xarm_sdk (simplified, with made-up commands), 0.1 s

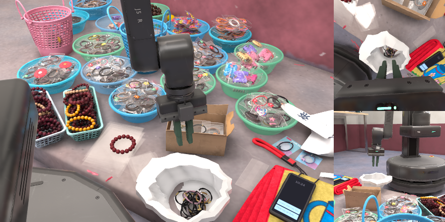R 229 -425 288, -16 -7 -99, 1 -100 6, 15. Camera -317 -241 812, 77 -20 -61, -25 -97 0
arm.set_servo_cartesian([228.6, -425.4, 287.8, 176.2, 9.2, 0.1])
arm.set_gripper_position(114)

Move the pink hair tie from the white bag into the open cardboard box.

arm.set_servo_cartesian([212.5, -426.6, 251.3, 178.6, 5.2, -6.1])
